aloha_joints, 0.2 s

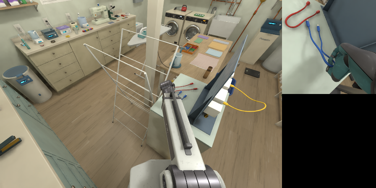R joints 0 86 23 -29 -88 90, 559 -80 959, -4 14 -99, 2 -99 -14, 0, tips 16 45 102, 20 53 102, 7 32 69, -8 29 63, -17 31 55. Torso joints 704. Base. Head 0 49. Camera 32 171 1682, 66 0 -75, 0 -100 0
[-0.005, 1.509, 0.023, -0.509, -1.543, 1.565, 0.00, 0.016, 0.045, 0.102, 0.020, 0.053, 0.102, 0.007, 0.032, 0.069, -0.008, 0.029, 0.063, -0.017, 0.031, 0.055, 0.704, 0.000, 0.000, 0.000, 0.000, 0.849]

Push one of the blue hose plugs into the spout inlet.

[-0.017, 1.455, 0.023, -0.499, -1.525, 1.628, 0.00, 0.019, 0.054, 0.096, 0.022, 0.044, 0.095, 0.007, 0.033, 0.070, -0.008, 0.029, 0.062, -0.017, 0.031, 0.056, 0.704, 0.000, 0.000, 0.000, 0.000, 0.847]
